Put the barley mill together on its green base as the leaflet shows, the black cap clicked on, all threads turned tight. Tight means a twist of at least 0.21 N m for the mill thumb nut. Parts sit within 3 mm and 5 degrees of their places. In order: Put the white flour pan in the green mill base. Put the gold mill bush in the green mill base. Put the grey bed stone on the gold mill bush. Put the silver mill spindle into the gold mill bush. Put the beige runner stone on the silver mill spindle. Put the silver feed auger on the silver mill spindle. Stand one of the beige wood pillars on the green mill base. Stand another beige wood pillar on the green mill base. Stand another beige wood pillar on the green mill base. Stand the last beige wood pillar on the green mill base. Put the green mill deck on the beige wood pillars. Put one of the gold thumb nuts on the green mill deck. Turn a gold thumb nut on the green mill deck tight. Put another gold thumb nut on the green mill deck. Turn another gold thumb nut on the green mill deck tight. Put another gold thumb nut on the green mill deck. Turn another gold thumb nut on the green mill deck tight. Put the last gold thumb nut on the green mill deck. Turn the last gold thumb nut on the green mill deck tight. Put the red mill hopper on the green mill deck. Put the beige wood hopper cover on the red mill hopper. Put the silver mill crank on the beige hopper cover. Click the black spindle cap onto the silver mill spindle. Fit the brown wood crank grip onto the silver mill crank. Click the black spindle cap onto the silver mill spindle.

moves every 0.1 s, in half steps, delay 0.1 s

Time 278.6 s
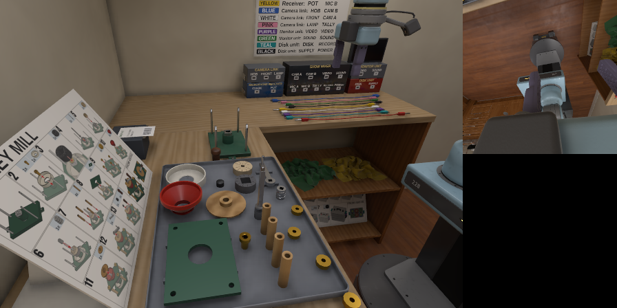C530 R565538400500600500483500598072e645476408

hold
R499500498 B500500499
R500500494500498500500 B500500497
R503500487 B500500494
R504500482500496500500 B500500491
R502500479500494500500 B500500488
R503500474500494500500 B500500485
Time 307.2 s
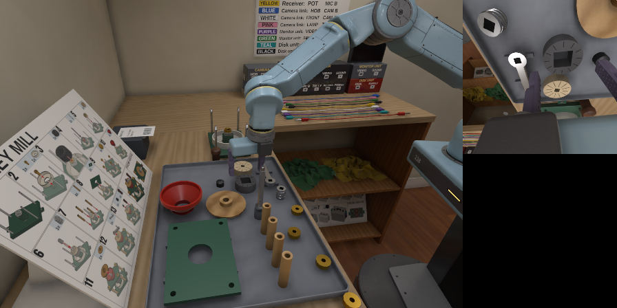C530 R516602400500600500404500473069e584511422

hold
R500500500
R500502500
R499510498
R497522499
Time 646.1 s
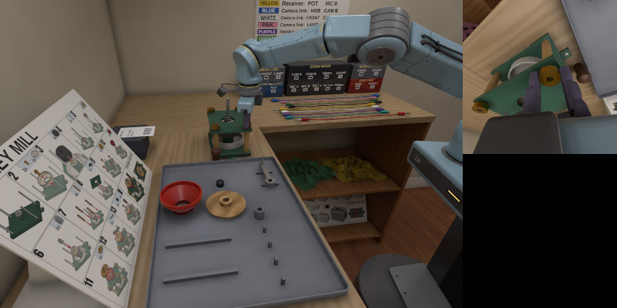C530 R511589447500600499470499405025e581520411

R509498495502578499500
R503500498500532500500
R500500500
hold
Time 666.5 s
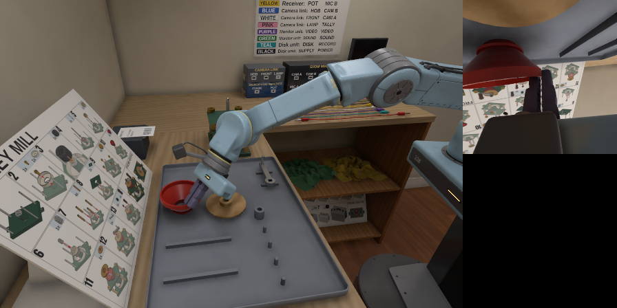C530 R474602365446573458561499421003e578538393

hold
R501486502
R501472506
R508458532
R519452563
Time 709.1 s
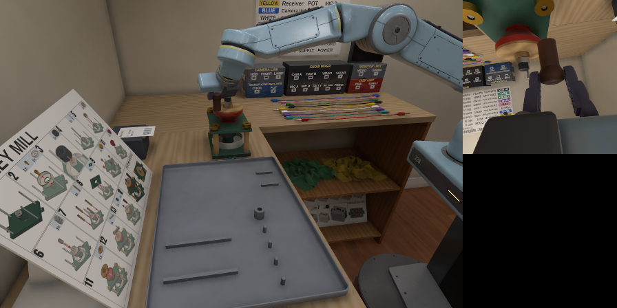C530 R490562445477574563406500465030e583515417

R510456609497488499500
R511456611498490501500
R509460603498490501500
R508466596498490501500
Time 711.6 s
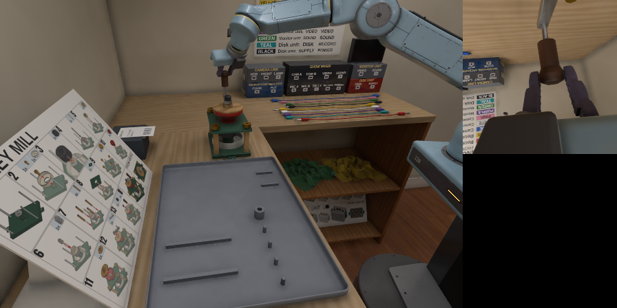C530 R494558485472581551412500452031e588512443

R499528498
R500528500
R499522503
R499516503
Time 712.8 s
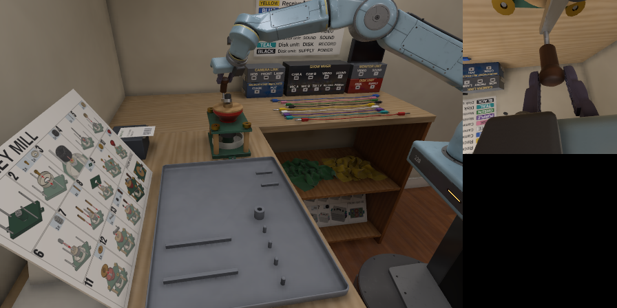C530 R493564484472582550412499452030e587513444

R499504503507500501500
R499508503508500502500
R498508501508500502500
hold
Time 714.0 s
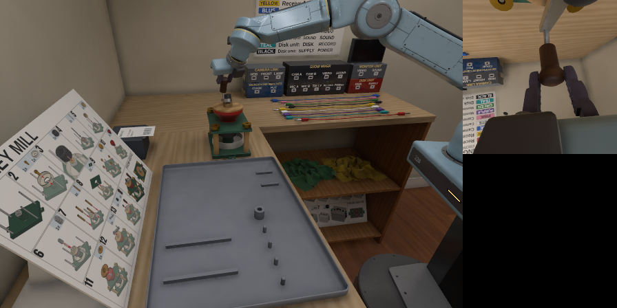C530 R493563484471578555412501452030e587512442

R500508500
hold
hold
hold
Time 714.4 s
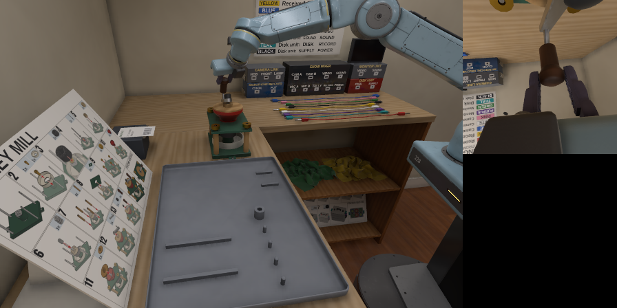C530 R493564484471578555412501452030e587512442

hold
hold
R501504502499500498509
R501502502
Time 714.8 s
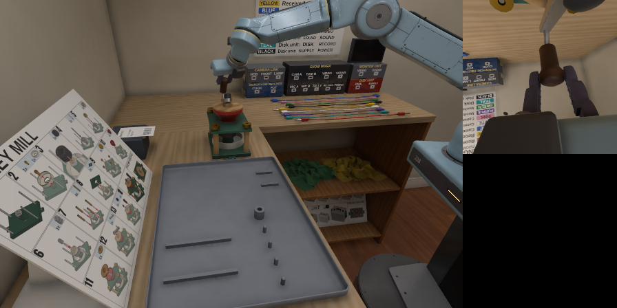C530 R493564484471578555412501452030e587512442

hold
hold
hold
hold
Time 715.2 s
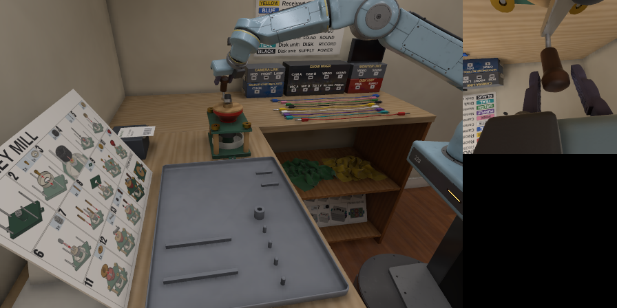C530 R493564485471578555412501452040e587512442

hold
R503496501
R504490503e507492508
R503482501e507492508
R500474500
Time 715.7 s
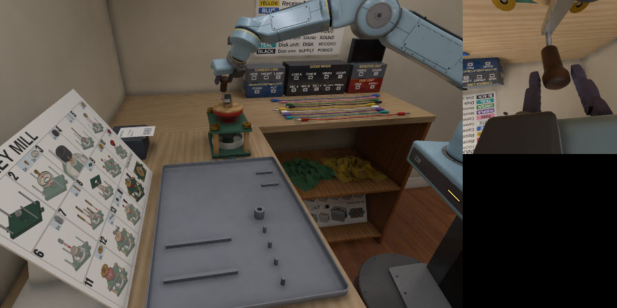C530 R494563485471578555412501452040e588511443

R501460497
R507448496500502500533
R527452492
R549464482
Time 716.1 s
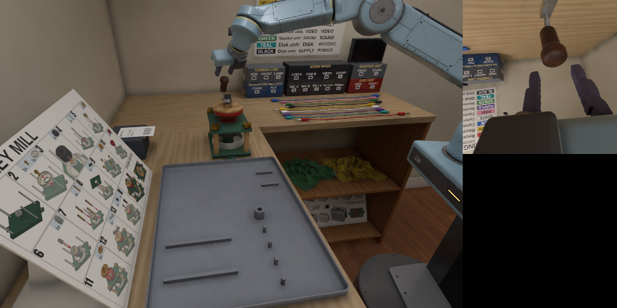C530 R495555485471578555412501453040e589509443

R564472479
R561482478
R546490484500500500500
R531494490
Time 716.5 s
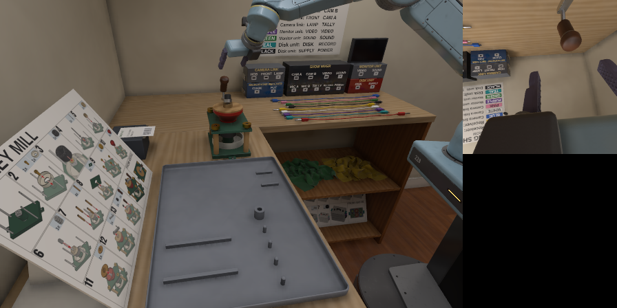C530 R506549480471578555412501453072e600493441

R513498495
R503500498
hold
hold
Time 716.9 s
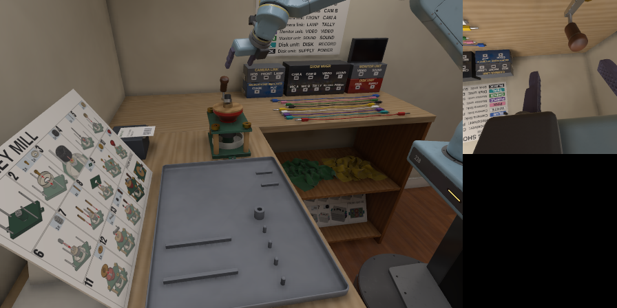C530 R510548479471578555412501453072e603488440

R500502500493508499476
R499506498485518497500
R499508498475528496500
R498510497469536497500
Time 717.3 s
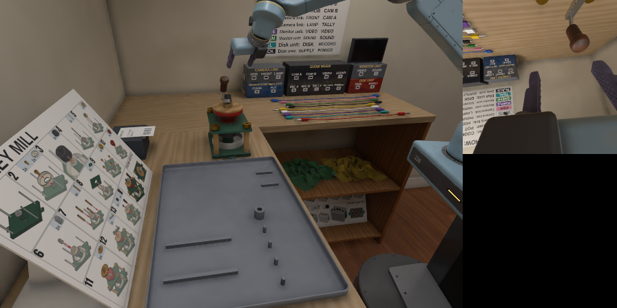C530 R510549479477583552408499461059e602490441

R497512495465540499500
R496512493464542501500
R497510495464542506500
R495510496464542509500
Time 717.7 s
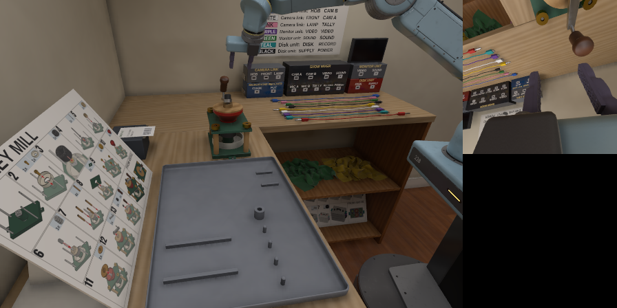C530 R510551477490594533401492492048e595499444

R495508496466540512500
R493508495469540515500
R493508495469542517500
R491508496470542521500
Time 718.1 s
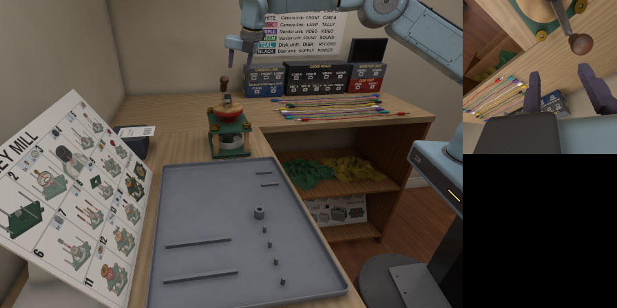C530 R508553476488598512404485525048e594505449

R491506496472542524500
R491504496475542525500
R489506497477542529500
R488506500480540529500
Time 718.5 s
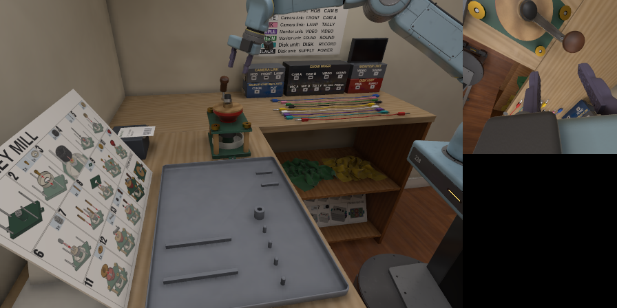C530 R506554475472596499421477557048e599501455

R491504500483540532500
R491504500484542534500
R491502500488542536500
R490502503493542536500
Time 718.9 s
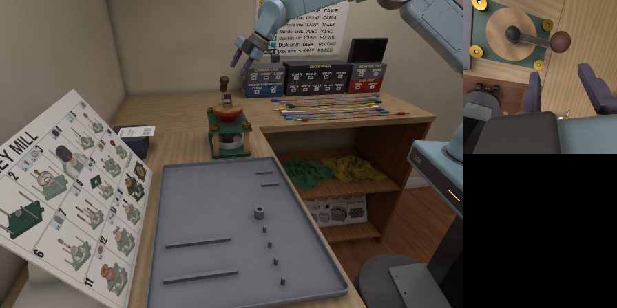C530 R504555475449586499449470581048e606493457

R490504503497542536500
R490508503499540535500
R489518501499524523500
R488532502
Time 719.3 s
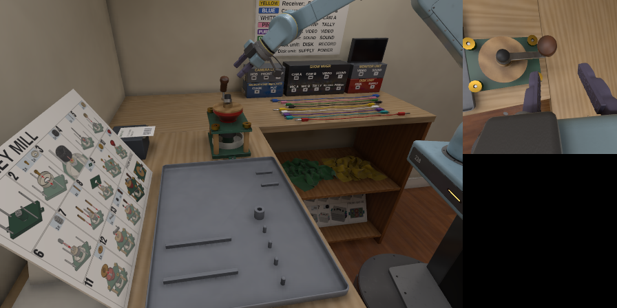C530 R502557476431571515483464592048e609487451

R490536503
R493528499
R496514497
hold
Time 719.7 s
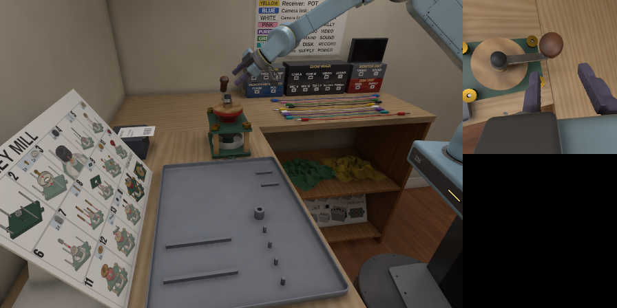C530 R500564476430569516485464592048e606490450

hold
hold
R491500500
R480502497
R470504496
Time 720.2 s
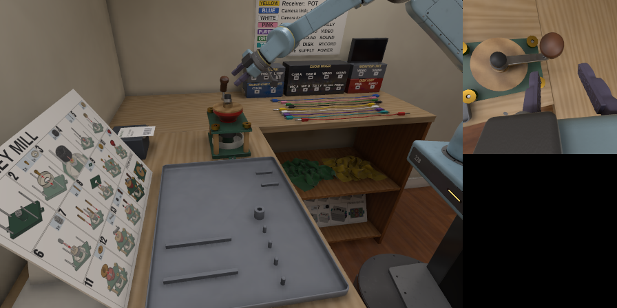C530 R500564476430569516485464592048e605490450

R466502496
R470500499
R475500500
R482498505
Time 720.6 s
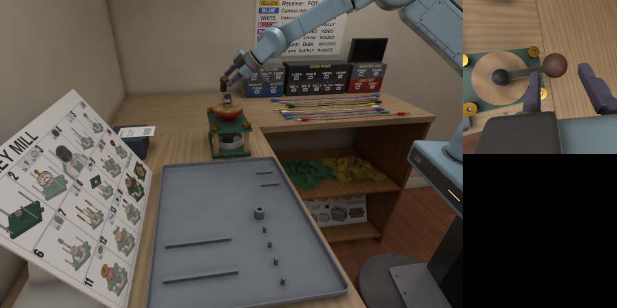C530 R494564475430570516485464592048e601495449

R490498506
hold
R498498501
R500498500500502500481
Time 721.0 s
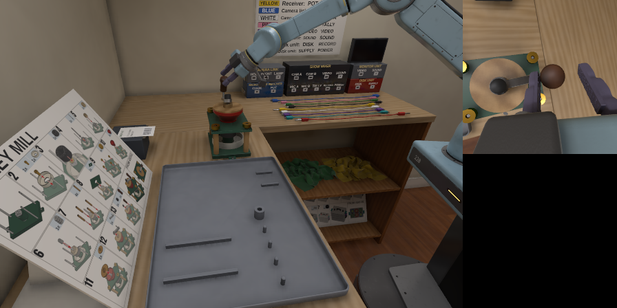C530 R490564476430570516485464592048e599497449

hold
R500500500
hold
R500500500500500500496
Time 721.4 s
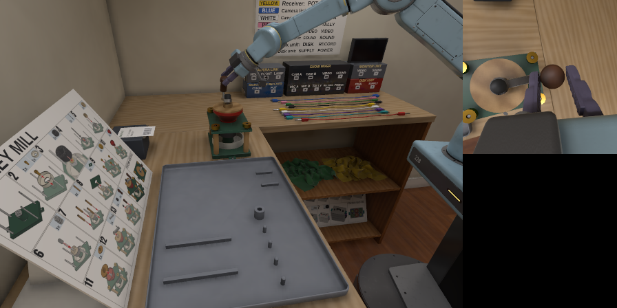C530 R490564476430570516486464592031e599497449

hold
hold
R498500501495500498500
R499498503486500496500
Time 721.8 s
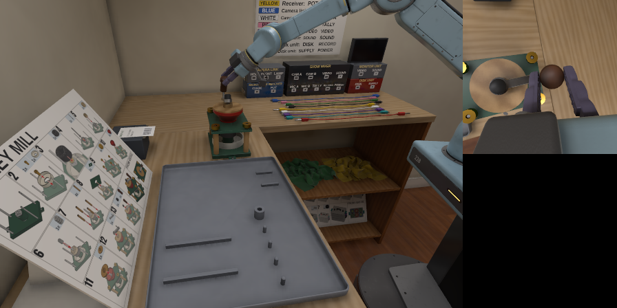C530 R490564476430570516486464592030e599497449

R499496507480500493500
R499494507476498493500
R498496508474498494500
R499496510474500494500
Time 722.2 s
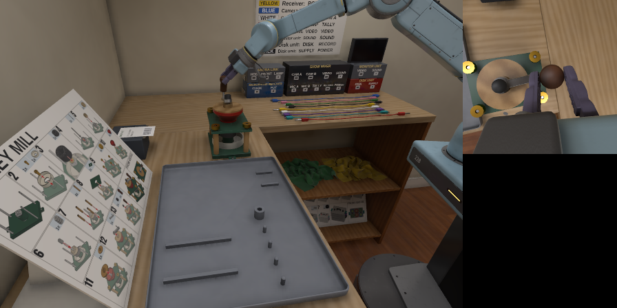C530 R490563477433574507484477596030e599500455

R497496511473500492500
R496496509471498493500
R497498511471498493500
R499498510471498493500
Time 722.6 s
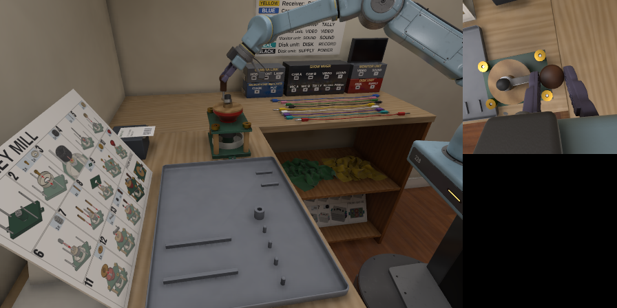C530 R489562479437577491483498598030e598507462

R498498508473500492500
R498500508477500492500
R497500506481498495500
R497500504485498497500
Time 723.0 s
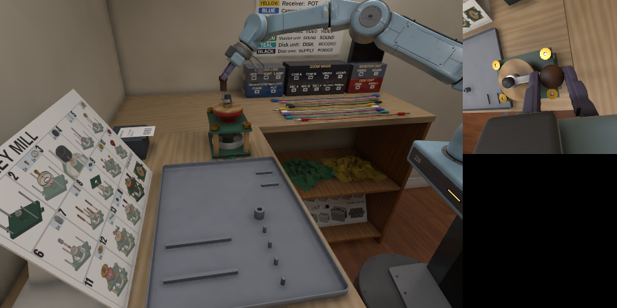C530 R489561481441577476483517597030e595517466

R499502503490500499500
hold
hold
hold
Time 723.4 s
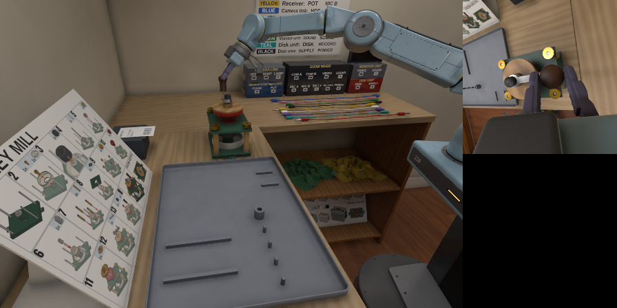C530 R489561482443576469483526595030e593522467

hold
hold
hold
hold
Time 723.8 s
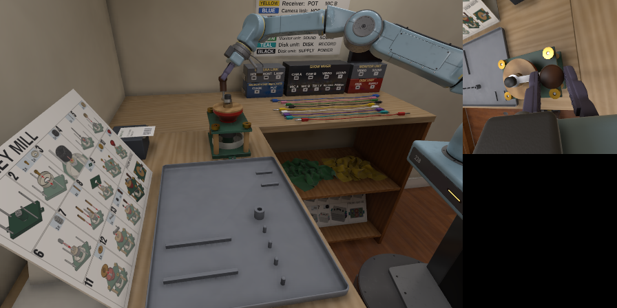C530 R489562482443576469483526595030e593522467

hold
hold
hold
hold
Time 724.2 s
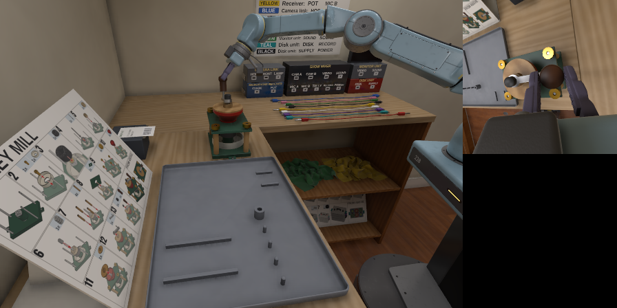C530 R489562482443576469483526595030e593522467

hold
hold
hold
R500502500
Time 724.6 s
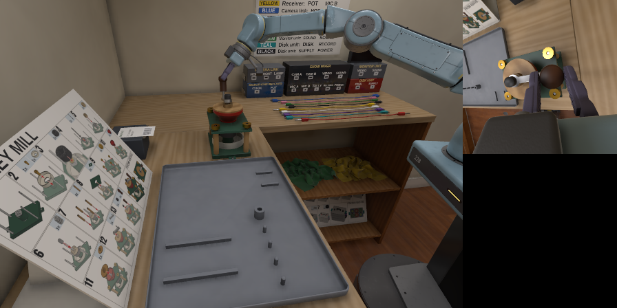C530 R489562482443576469483526595030e593522467

R499504498
R499506498
R501504497
R502502499
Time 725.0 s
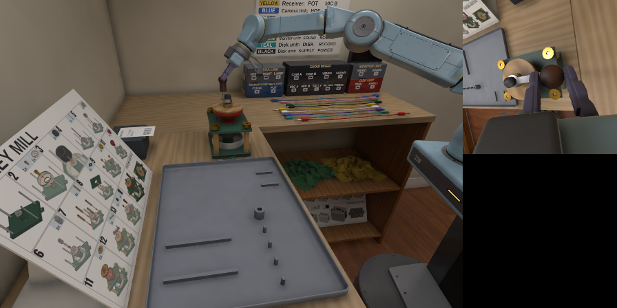C530 R489562482443576469483526595030e593522467

hold
hold
hold
hold
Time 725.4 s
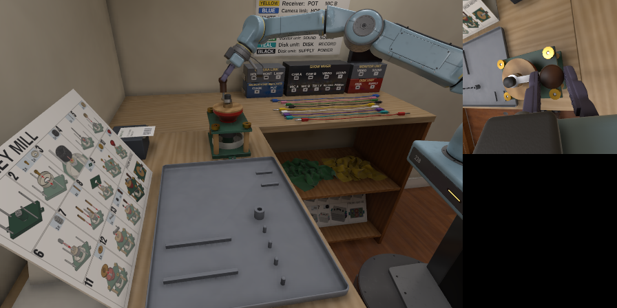C530 R489563481443576469483526595030e594522468

hold
hold
hold
hold
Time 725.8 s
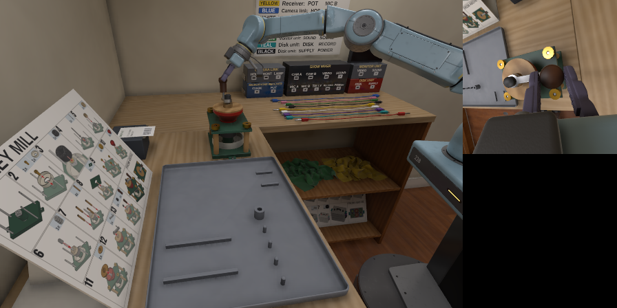C530 R489563481443576469483526595030e594522468

hold
hold
hold
hold
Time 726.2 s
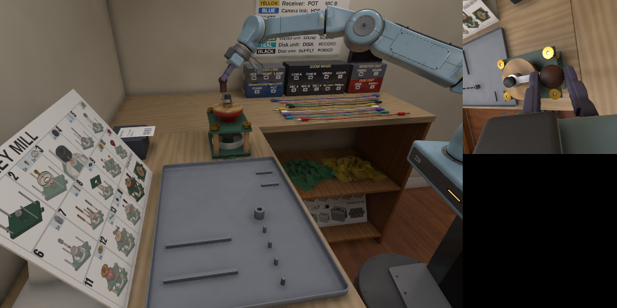C530 R489563481443576469483526595030e594522468

R499506498
R501510497
R501514497
R501514497
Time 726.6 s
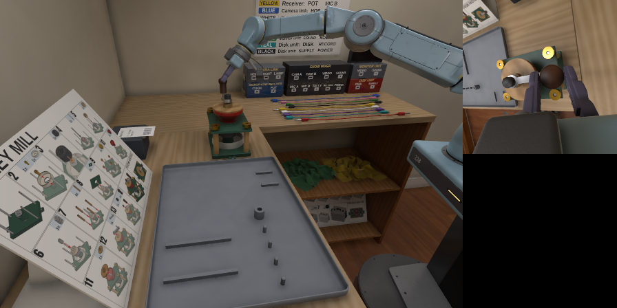C530 R489564481443576469483526595030e594522468

R501514497
R501510497
R501506497
hold
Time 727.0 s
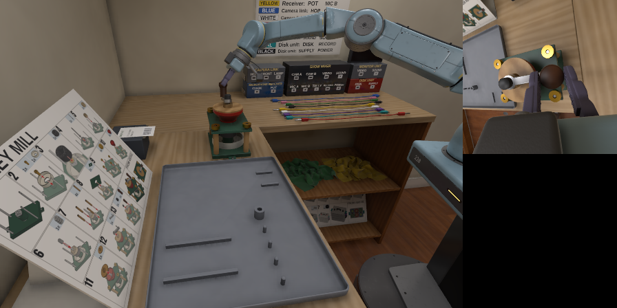C530 R489566480443576469483526595030e594522468

hold
hold
hold
hold
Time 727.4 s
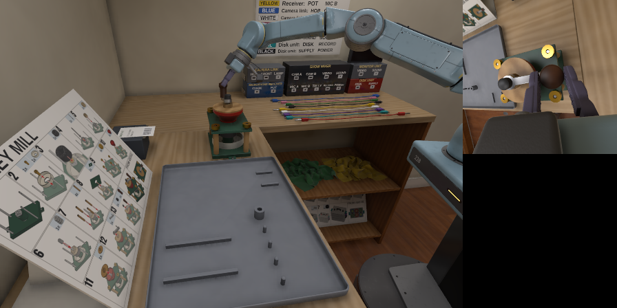C530 R489567480443576469483526595030e594521468

hold
hold
hold
hold
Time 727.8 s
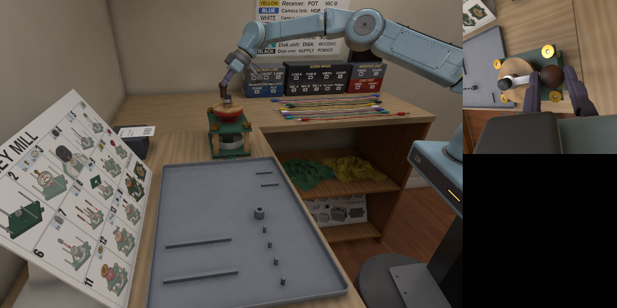C530 R489567480443576469483526595030e594521468

hold
hold
hold
hold
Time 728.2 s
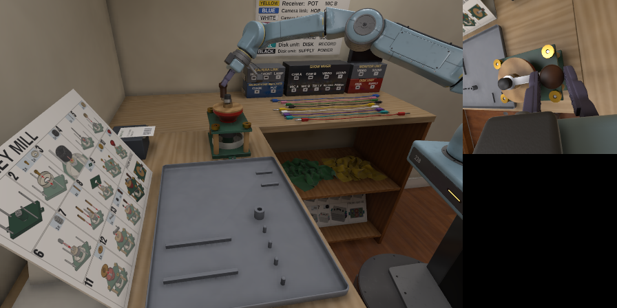C530 R489567480443576469483526595030e594521468

hold
hold
hold
R500500500500500500514
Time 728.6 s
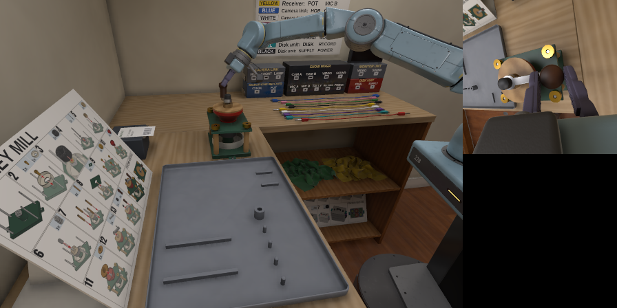C530 R489567480443576469483526595030e594521468

hold
hold
hold
R503498501
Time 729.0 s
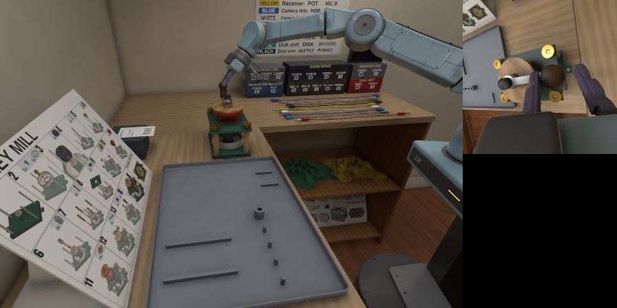C530 R489567480443576469483526595044e594521468

R510498497
R523496496
R538494502
R547494502499500498492
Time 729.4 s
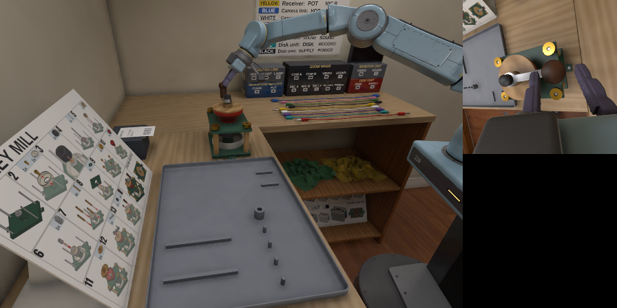C530 R491567480443576469483526595044e597518469

R547498490501500497500
R536502471503498494500
R520504454505498493500
R511508446504498491500
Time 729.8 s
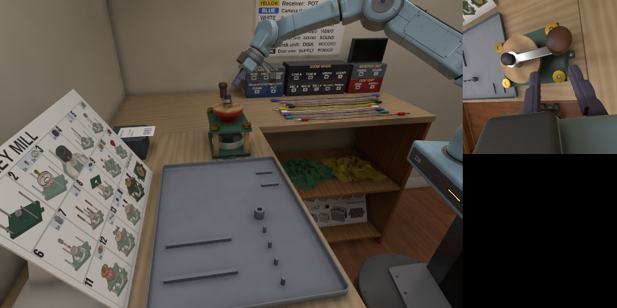C530 R501566477445578469483526595036e605507471

R510508440504498491500
R509508442506498490500
R507508446506498490500
R501506456503498494500
